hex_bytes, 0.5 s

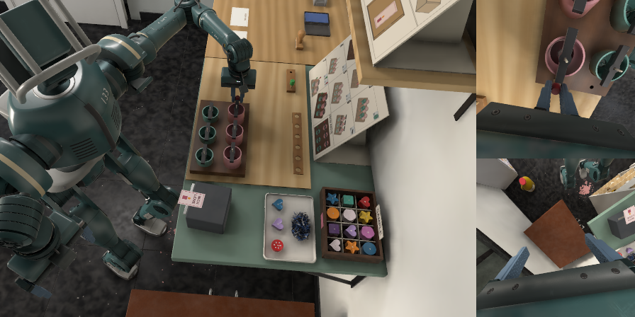R -299 715 208, 0 100 0, 48 0 88, 110. L 36 956 858, 0 100 0, -100 0 7, 17. Base. Camera 1031, 3 84 54, 100 -4 0

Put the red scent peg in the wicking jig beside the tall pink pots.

8008008008008008000008047FA896800800800E66800800800
